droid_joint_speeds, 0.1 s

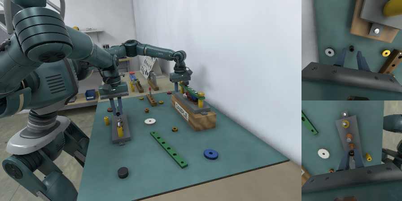R joints 115 13 -108 115 -72 69 -18, 326 3 89, 0 0 -100, -93 -38 0, 16. L joints 101 40 -115 60 -74 78 -50, 585 343 47, 0 0 -100, -93 -38 0, 33. Torso joints 347. Base. Camera 595 -593 384, -19 91 -37, 98 17 -8

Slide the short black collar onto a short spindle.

[-0.05, -0.02, -0.05, 0.00, -0.06, -0.04, 0.02, 1.00, 0.00, 0.00, 0.00, 0.00, 0.00, 0.00, 0.00, 0.70, 0.000, 0.000, 0.000, 0.00]
